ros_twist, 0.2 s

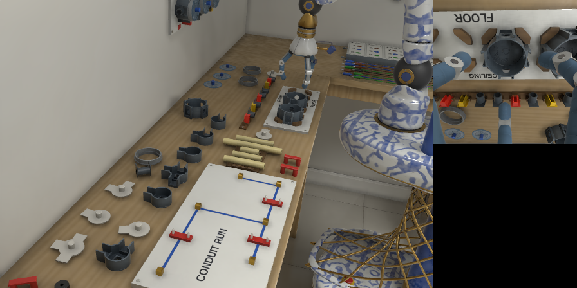R 402 55 115, 1 -1 -100, 28 96 -1, 88, tips 0 -52 146, 45 26 146, -45 26 147. Base. Camera -109 1453 655, 44 -75 -49, -85 -53 5

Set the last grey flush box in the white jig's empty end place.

twist: {linear: {x: 0.001, y: 0.002, z: 0.005}, angular: {x: 0.00, y: 0.00, z: 0.00}}
gripper: {position: 0.089}
thumb: {thumb_x: 0.000, thumb_y: 0.000, thumb_z: 0.000}
index: {index_x: 0.000, index_y: 0.000, index_z: 0.000}
middle: {middle_x: 0.000, middle_y: 0.000, middle_z: 0.000}
cmd_vel: {linear: {x: 0.000, y: 0.000}, angular: {z: 0.00}}
